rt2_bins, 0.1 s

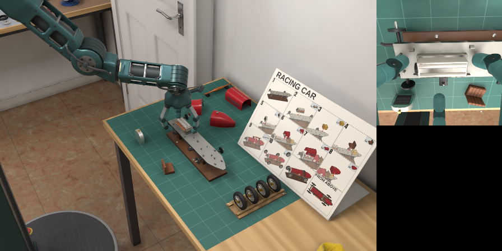R 532 -137 89, -2 -2 -100, -43 -90 2, 83, tips 0 -55 153, 51 29 153, -30 17 150. Base. Camera 65 -1184 997, 34 71 -62, 90 -44 -2

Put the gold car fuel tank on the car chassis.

0 128 128 128 128 128 128 95 128 129 128 127 127 128 127 129 128 128 128 128
